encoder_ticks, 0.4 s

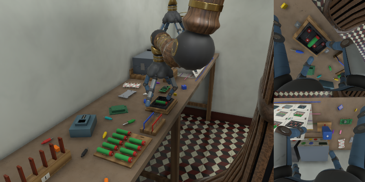R joints 91 63 -103 105 60 -85 -26, 516 -543 281, 0 0 -100, 71 71 0, 121, tips 0 -70 179, 146 0 158, 0 70 179, -146 0 158. L joints 43 12 -99 93 11 -91 57, 412 -74 80, 1 0 -100, -100 -1 -1, 69, tips 0 44 179, 146 0 158, 0 -44 178, -146 0 158. Torso joints 634. Base. Camera 34 820 513, 46 -80 -39, -88 -47 -5
3082,2766,871,3243,2734,1079,1749,121,0,-70,179,146,0,158,0,70,179,-146,0,158,2536,2182,927,3110,2178,1012,2695,69,0,44,179,146,0,158,0,-44,178,-146,0,158,634,0,0,2048

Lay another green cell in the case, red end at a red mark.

3083,2766,870,3244,2733,1079,1750,121,0,-70,179,146,0,158,0,71,179,-146,0,158,2691,2295,725,3189,2266,1022,2757,69,0,45,179,146,0,158,0,-44,178,-146,0,158,634,0,0,2048
